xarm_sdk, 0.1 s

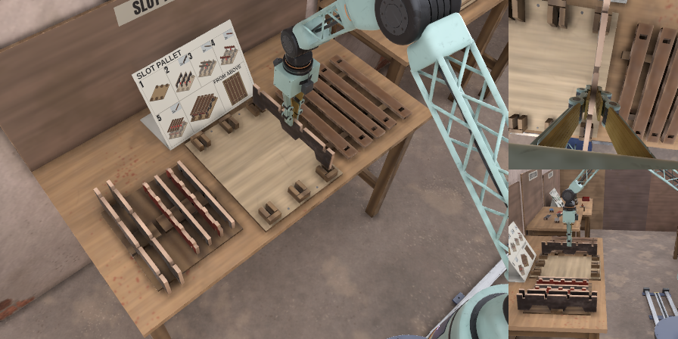R 909 -137 936, 1 0 -100, -1 -100 0, 11. Base. Camera 185 649 2171, 43 -37 -83, -64 -76 1
arm.set_servo_cartesian([909.2, -137.0, 936.1, 179.9, -0.3, -0.3])
arm.set_gripper_position(54)
base.move(0.0, 0.0, 0.0)

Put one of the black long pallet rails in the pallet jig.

arm.set_servo_cartesian([909.1, -136.9, 921.9, 179.8, -0.4, -0.3])
arm.set_gripper_position(0)
base.move(0.0, 0.1, 0.0)
